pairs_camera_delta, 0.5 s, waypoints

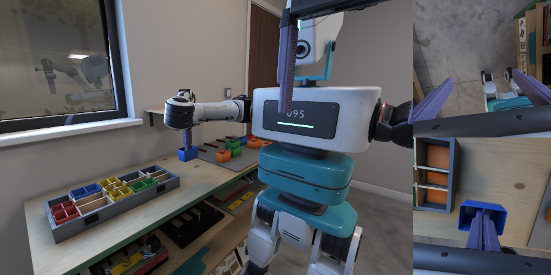R -89 62 927, 3 96 26, 70 -21 69, 2. L 171 -38 246, 2 97 26, -71 -17 68, 128. Base. Camera 443, -2 -97 -26

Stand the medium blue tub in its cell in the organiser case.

R: position x=-138 y=+39 z=-132 rotation rx=-0.3 ry=+0.0 rz=+0.4 grip=-2 | L: position x=+0 y=+0 z=+0 rotation rx=+0.1 ry=+0.0 rz=+0.0 | base forward=+0 left=+0 turn_left=+0.0
